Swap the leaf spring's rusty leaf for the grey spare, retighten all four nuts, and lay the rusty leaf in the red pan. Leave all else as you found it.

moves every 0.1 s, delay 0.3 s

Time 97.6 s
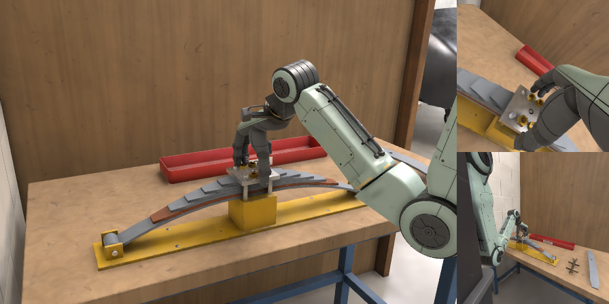C521 R517595469499600502460498592096t519500649i531614650m508614650r487548580e587584393

Rt500505500m500495500
Rt500505500i500494500m500495500
Rt500504500i500498500m500495500
Rt500504500m500495500
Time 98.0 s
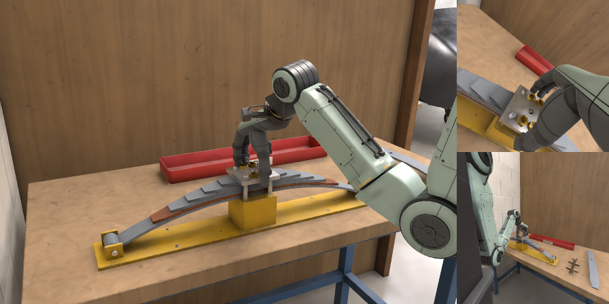C521 R517595469499600502460498592090t519501649i531609650m508610650r487548580e587584393

Rt500502500i500497500m500499500
Rt500504501i500496501r500501497
Rr500500496
hold
Rt500503500m500498500r500500497
hold
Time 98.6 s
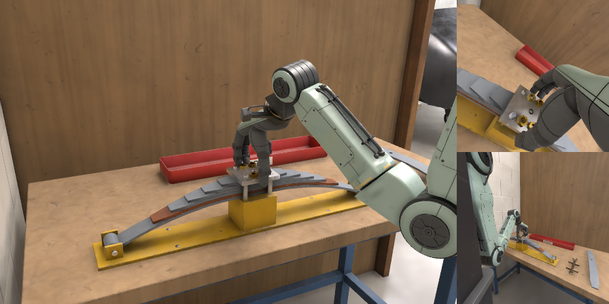C521 R517595469499600502460498592085t519504649i531608650m508608650r487549577e587584393

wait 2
Rt500506500i500496500m500497500r500501499
Rt501514500i499492500m500493499
Rt501523499i499487500m500489499r500501498
Rt501526499i499485500m500487499r500501497
Rt501527499i499484500m500487499r500501497
Rr500501497
Rr500501497
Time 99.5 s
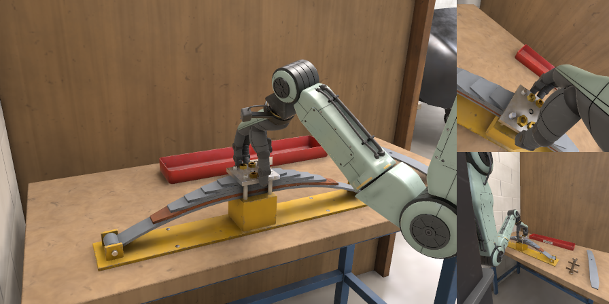C521 R517595469499600502460498592083t519505649i531607650m508607650r487550573e587584393

hold
hold
R500497499
R500494499
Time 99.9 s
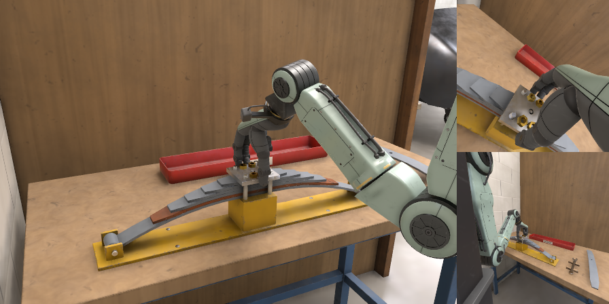C521 R517595469499600502460498592082t519505649i531607650m508607650r486551569e587584393

R500492500
R500490500
R500489500
R500489500
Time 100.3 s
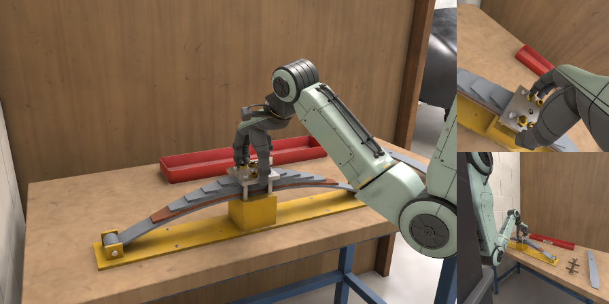C521 R517594469499600502460498592082t519505649i531606650m509607650r486552568e587584394

R500484500
R500482500
R500482500
R501485500
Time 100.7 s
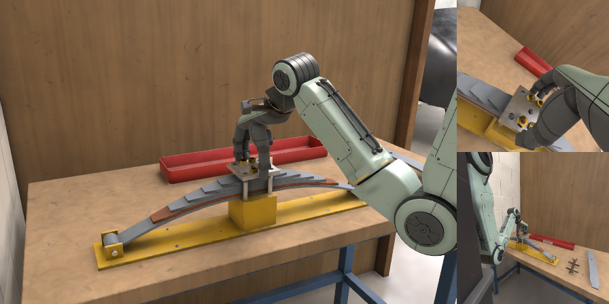C521 R517590469499600502460498592082t519505649i531606650m509607650r486552568e585584396

R501490500
hold
hold
R500498499
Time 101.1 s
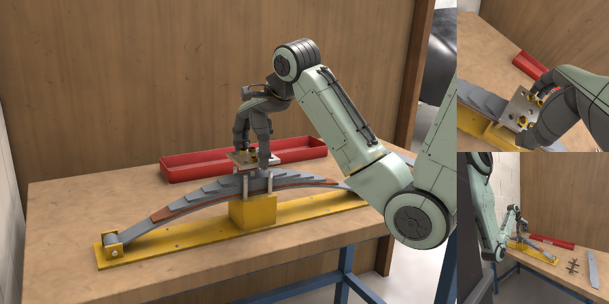C521 R517584469499600502460498592082t519505649i531606650m509607650r486552568e582583398

R499498499
R493497497
R486497494500500499500
R476496491
R468496488501500499500
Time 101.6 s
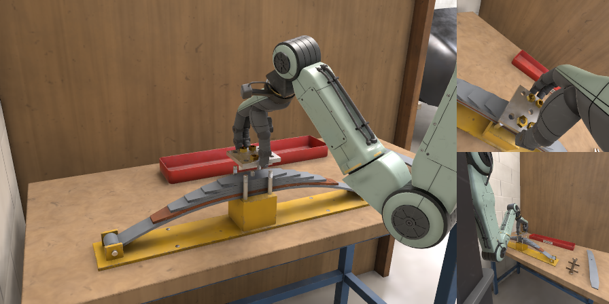C521 R516584469499600502460498592082t519505649i531606650m509607650r486552568e581583399

R463496486
R461497484
R461499484500500499500
R461501484
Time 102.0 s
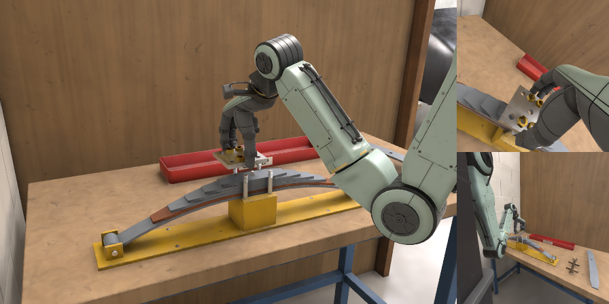C521 R505583465501600503460498592082t519505649i531606650m509607650r486552568e573581400

R460504484t503527498r500500499
R461507485501500500500
R462509485501500499500
R462509485
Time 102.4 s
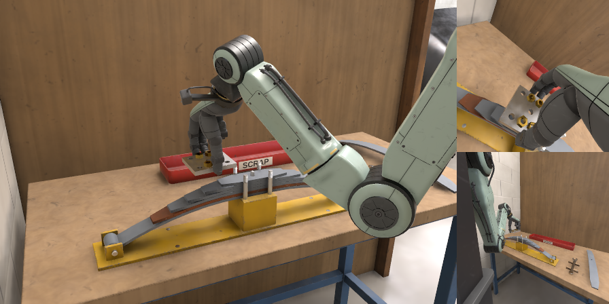C521 R487584458503600503460499592082t519505649i531606650m509607650r486552568e563578400

R462509485
R462510485501500500500
R462510485
R462509485500500500500
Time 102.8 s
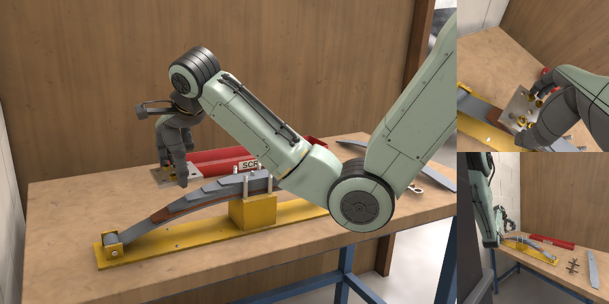C521 R470589451504600504460498592082t521505649i531606650m509606650r486552567e553574399

R462509485500500500500t500527498
R462510486501499500500
R462511485
R463510485500500500500
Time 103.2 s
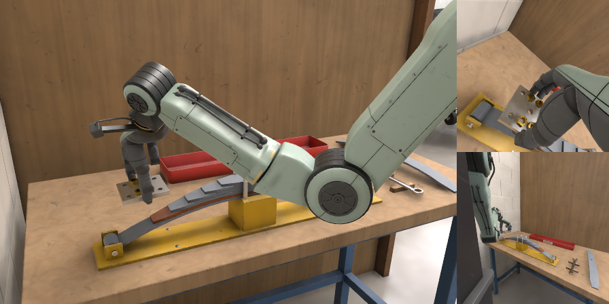C521 R453595444506600504460498592082t521505649i531606650m509606650r486552567e542568397

R465510486
R467511488500500500500
R472515490
R477519492
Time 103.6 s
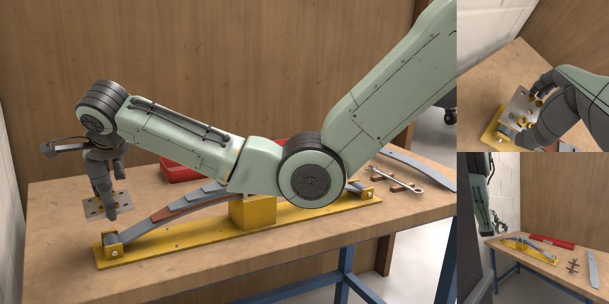C521 R436601437507600505460498592082t520505649i531606650m509606650r486552567e530560395

R486526495501500500500
R494530498
R499529499500500501500
R500524500
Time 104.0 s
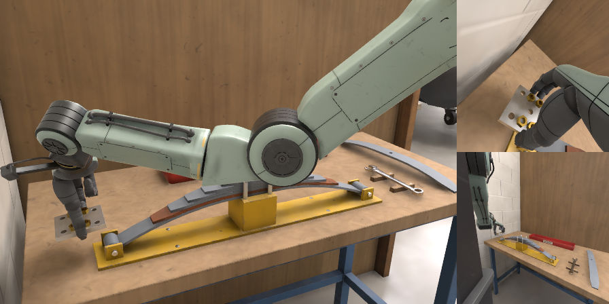C521 R424610433508600505460499592082t520505649i531606650m509606650r486552567e520550393

R501516501
R501510501
R501507501
R501505500
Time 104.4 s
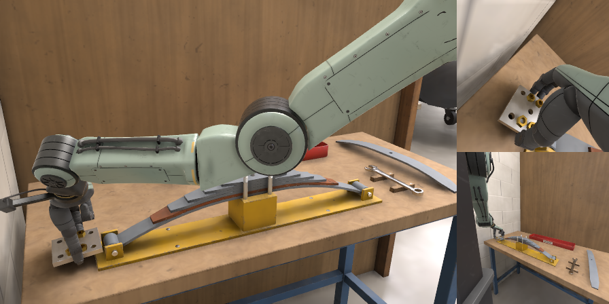C521 R423622432508599506460498592082t520505649i531606650m509606650r486552567e518548394

R500502500
hold
hold
R500499500
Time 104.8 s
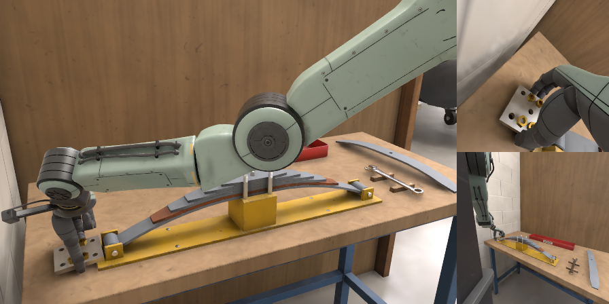C521 R423626433508600506460498592082t520505649i531606650m509607650r486552567e517547394

hold
R500499500
hold
R500498500
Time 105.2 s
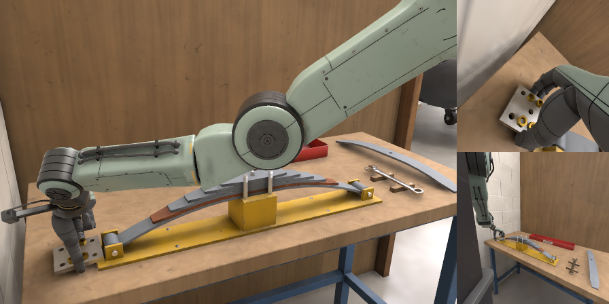C521 R423626433508600506460498592082t520505649i531606650m509606650r486552567e517547394

hold
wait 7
R501499500t500515500i500492500m499493499
Rt500501500i500499500m500499500
Rt500499500i500501500m500501500
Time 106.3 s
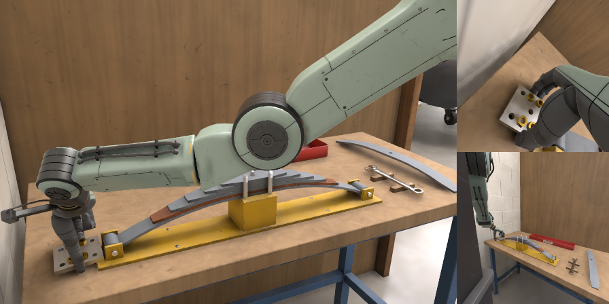C521 R423625433508600506460498592082t520505649i531606650m509606650r486552567e517547394

hold
R500500500t500500501i500501500m500501500
Rt500499500i500501500m500501500
Rt500496500i500505500m500505500
Rt500492499i500508500m500508500r500498505
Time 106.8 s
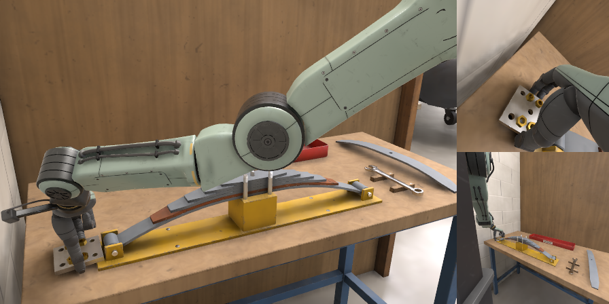C521 R423625433508600506460498592087t520502649i531608650m509608650r486552567e517547394

Rt500493500i500508500m500508500r500498506
Rr500500508
Rt500499500r500499507
Rr500499506
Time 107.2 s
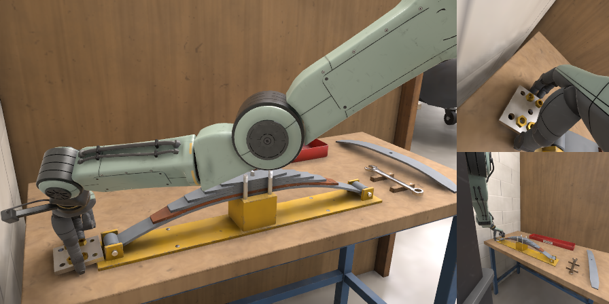C521 R423625433508600506460498592099t520497649i531614650m509614650r487550570e517547394

hold
hold
R500498500r500500501
R501494500
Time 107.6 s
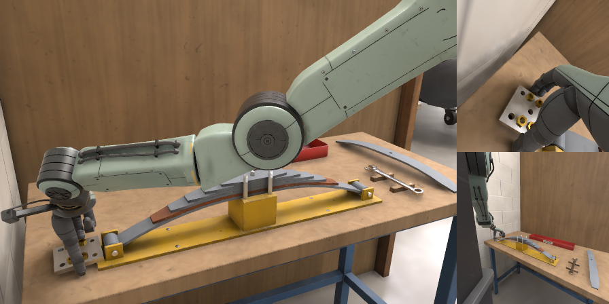C521 R423625433508600506460498592104t519494649i531618650m509617650r487549578e517547394

R501489500
R500484500
R500485500
R501492500
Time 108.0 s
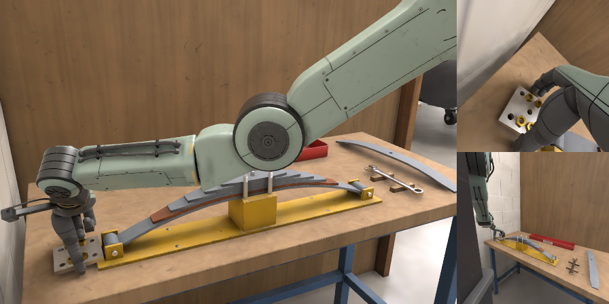C521 R423624433508600506460498592104t519494649i531618650m509617650r487549580e519548394

hold
hold
R499489500t500502500m500499500
R501478501t500505500i500496500m500495500
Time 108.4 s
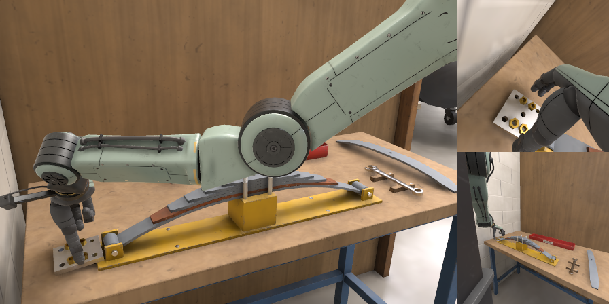C521 R423619433508600506460498592104t519494649i531618650m509617650r487549580e520550394

R507471503t500508500i500492500m500492500
R514469505t500510500i500490500m500490500
R521473508500500500500t500510500i500490500m500490500
R529481511t500505500i500496500m500495500
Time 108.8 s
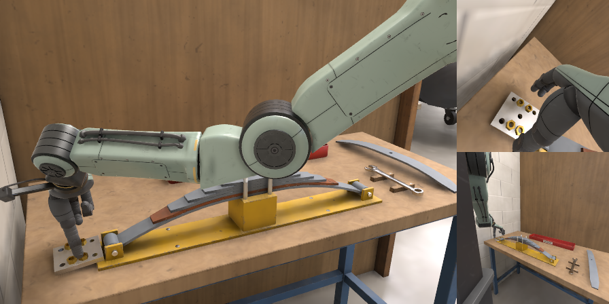C521 R424612433508600506460498592098t520498649i531615650m509614650r487549580e522552394

R535486514499500501500t500504500i500496500m500496500
R539487516i500499500
R544487517t500508500i499496500m500496499r500500498
R547486518500500500500t500501500i500499500m499500500r500499500
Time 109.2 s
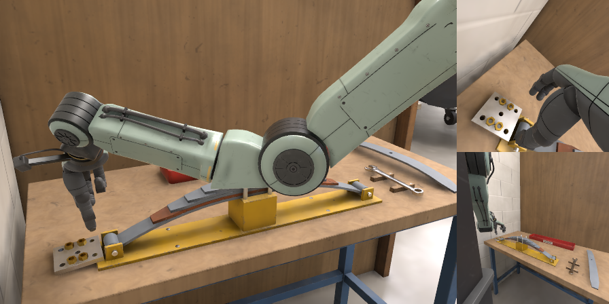C521 R434602437507600506460498591078t520508649i531605650m509604650r487549580e532562395

R551485520499500501500m500501500
R555484521r500500501
R558482523500501500500
R560482524500501501500t500499500
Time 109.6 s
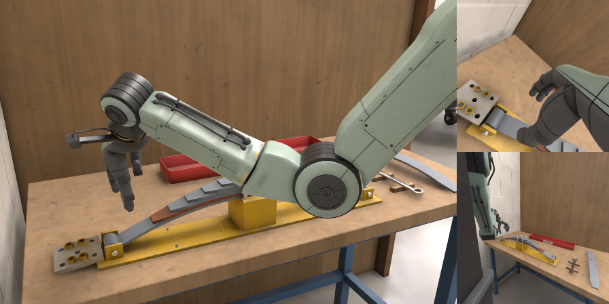C521 R453595444504600505459497591071t520512649i531602650m508602650r487548579e547572397

R561483524499500501500
R562484524
R563488524499500500500
R561493524
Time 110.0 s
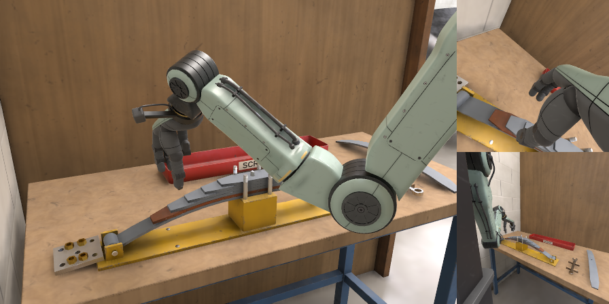C521 R479587454501600504460497591074t520510649i531602650m508603650r487548580e563578399

R553497521500501500500
R542500516500501500500
R528502511500500500500
R517504507
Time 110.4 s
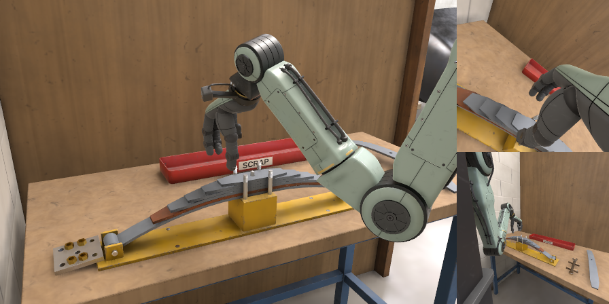C521 R505582465500600503459497591074t520510649i531602650m508603650r487548580e577582400

R508510504
R503515502
R501517500
R500515499
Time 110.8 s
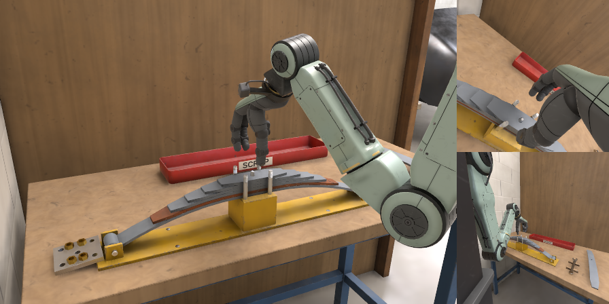C521 R517584469499600503459497591074t520510649i531602650m508603650r487548580e582583398

R500508500
R500502500
hold
hold
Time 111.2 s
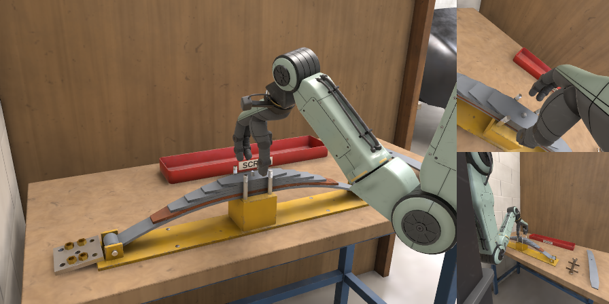C521 R517590469500600503459497591074t520510649i531602650m508603650r487548580e585584395

R500505500t500502500i500499500m500498500
R500511500t500505500i500496500m500495500
R500516500
R500518500t500505500i500496500m500495500
R500516500t500504500i500495500m500495500
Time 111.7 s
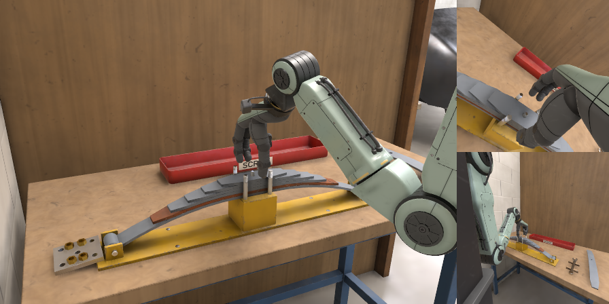C521 R517592469500600503460497591072t520511649i531602650m508602650r487548580e586584394

R500511500500500501500t500504500i500495500m500495500
R500505500t500504500i500495500m500495500
Rt500504500i500495500m500495500
Rt500504500i500494500m500495500
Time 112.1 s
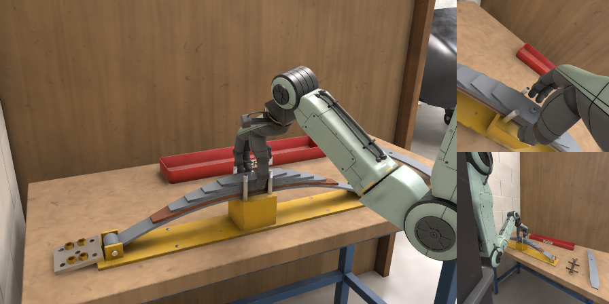C521 R517599469500600502460498591060t520517649i531596650m508595650r487548580e589585392

Rt500504500i500494500m500495500
Rt500504500i500494500m500495500
Rt499504500i500494500m500495500
Rt499504500i500499500m499500500
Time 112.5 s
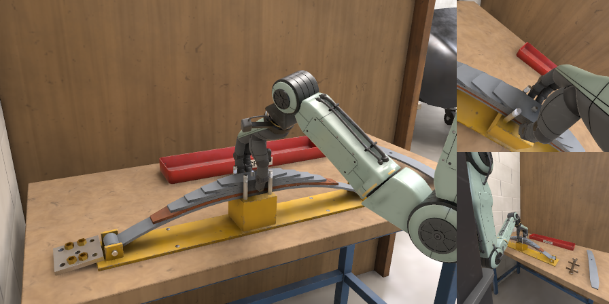C521 R517600469499600503460497591049t520521649i531589650m508589650r487548580e590585391

Rt500504500m500501500
R501501499t501510498i499493498m500494498r500500499
Rt502520495i498486497m500488496r500500496
Rt502529492i498481496m499483495
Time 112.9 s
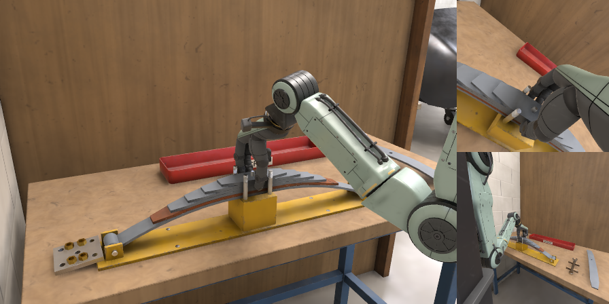C521 R517600469499600503460497591043t519525649i531586651m508587650r487548580e590585391

Ri498482496r500500496
Rt502529492r500500497
Rr500500497
Rr500501497
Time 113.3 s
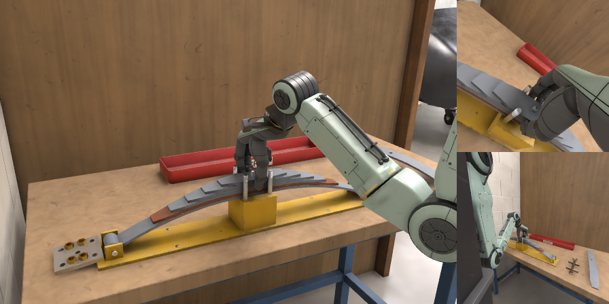C521 R517600469499600503460497591039t520527648i531584650m508585650r487549576e590585391

hold
Rr500501497
hold
Rr500501497
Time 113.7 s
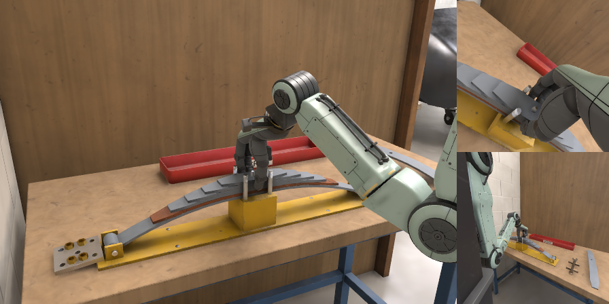C521 R517600469499600503460497591039t520527648i531584650m508585650r487549572e590585391

hold
hold
R500497499r500501499
R500495499
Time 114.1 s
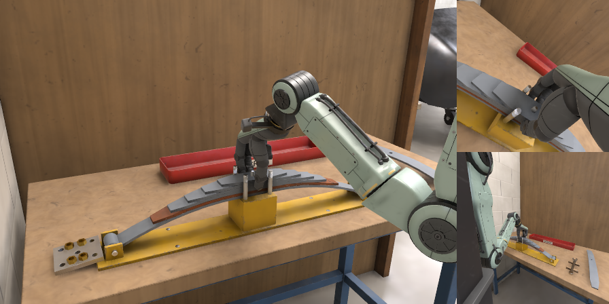C521 R517600469499600503460497591039t520527648i531584650m508585650r487550569e590585391

R500493500
R500489500500500500500
R500482499
R500476499
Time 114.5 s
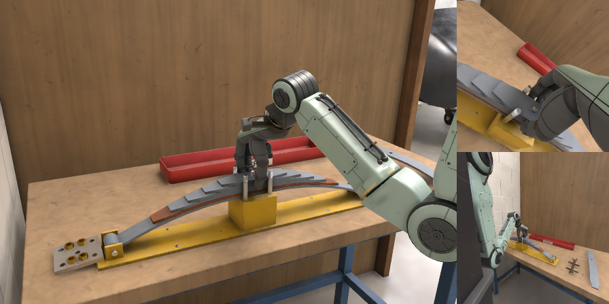C521 R517600469499600502460498591039t520527649i531585650m508585650r486551568e589585392

R500473500
R500472500
R500472500
R500478500
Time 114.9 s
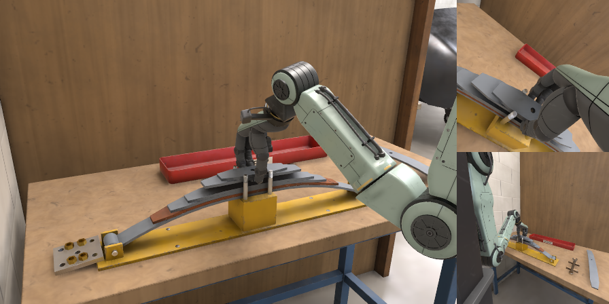C521 R517593469499600502460498592039t520527649i531585650m508585650r486551568e586584394

R500487500
hold
hold
R494496500500502500500
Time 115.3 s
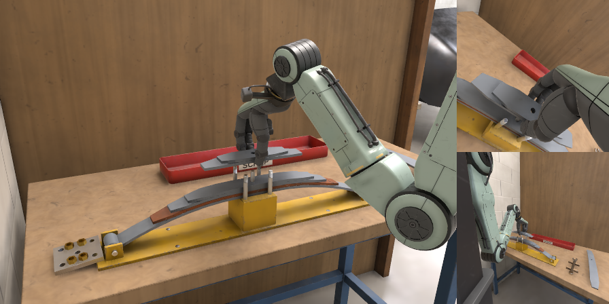C521 R517584469499600502460498591039t519527649i531584650m508585650r486551568e582583398

R487496502500505500500
R478496504500508499500
R470496505500510499500
R464494505500512500500
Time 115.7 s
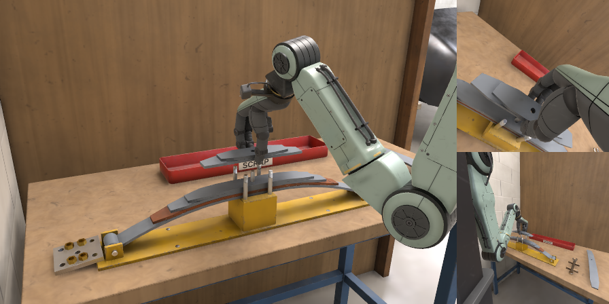C521 R515584469499600502462498592039t519526649i531584650m508585650r486551568e580583399

R462495505500514500500
R461496506500514499500
R461497506500514499500
R461498506500514499500
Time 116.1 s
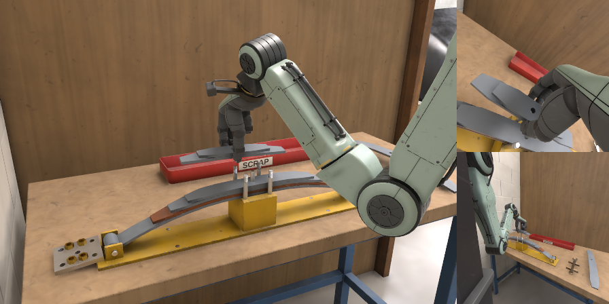C521 R501583472501600502478499598039t519527649i531584650m508585650r486551568e566578405

R462498506500513500500
R465498506500512500500
R469498505500511500500
R473498504501510500500
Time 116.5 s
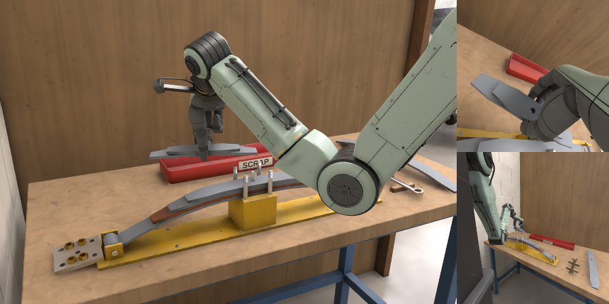C521 R484584474503600500500500600039t519527649i531584650m508585650r486551568e549570410

R475498503501509500500
R476500503500508500500
R478502504500508501500
R483507503500506501500
